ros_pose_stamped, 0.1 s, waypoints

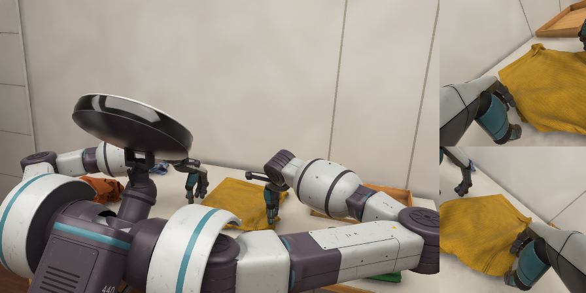R 747 -151 853, 0 0 -100, 97 25 0, 44, tips 21 26 153, 30 90 155, 6 91 154. L 764 150 853, 1 0 -100, -100 9 -1, 44, tips 21 -26 153, 30 -90 154, 6 -90 154. Base. Camera -482 -473 1487, 88 37 -30, 40 -92 3
right_pose: {position: {x: 0.7469, y: -0.1508, z: 0.8530}, orientation: {x: -0.611, y: -0.792, z: -0.001, w: 0.000}}
right_gripper: {position: 0.0439}
right_thumb: {thumb_x: 0.0212, thumb_y: 0.0260, thumb_z: 0.1532}
right_index: {index_x: 0.0297, index_y: 0.0900, index_z: 0.1546}
right_middle: {middle_x: 0.0056, middle_y: 0.0906, middle_z: 0.1544}
left_pose: {position: {x: 0.7640, y: 0.1500, z: 0.8527}, orientation: {x: -0.674, y: 0.739, z: -0.003, w: 0.001}}
left_gripper: {position: 0.0437}
left_thumb: {thumb_x: 0.0210, thumb_y: -0.0259, thumb_z: 0.1530}
left_index: {index_x: 0.0299, index_y: -0.0903, index_z: 0.1543}
left_middle: {middle_x: 0.0056, middle_y: -0.0897, middle_z: 0.1541}
base: {forward: 0.0000, left: 0.0000, turn_left: 0.000}

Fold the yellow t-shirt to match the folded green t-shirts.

right_pose: {position: {x: 0.7471, y: -0.1509, z: 0.8518}, orientation: {x: -0.609, y: -0.793, z: 0.000, w: 0.000}}
right_gripper: {position: 0.0437}
right_thumb: {thumb_x: 0.0214, thumb_y: 0.0265, thumb_z: 0.1532}
right_index: {index_x: 0.0296, index_y: 0.0896, index_z: 0.1546}
right_middle: {middle_x: 0.0056, middle_y: 0.0906, middle_z: 0.1543}
left_pose: {position: {x: 0.7641, y: 0.1510, z: 0.8495}, orientation: {x: -0.702, y: 0.712, z: -0.003, w: 0.001}}
left_gripper: {position: 0.0438}
left_thumb: {thumb_x: 0.0211, thumb_y: -0.0256, thumb_z: 0.1531}
left_index: {index_x: 0.0299, index_y: -0.0897, index_z: 0.1543}
left_middle: {middle_x: 0.0056, middle_y: -0.0893, middle_z: 0.1541}
base: {forward: 0.0000, left: -0.0005, turn_left: 0.000}
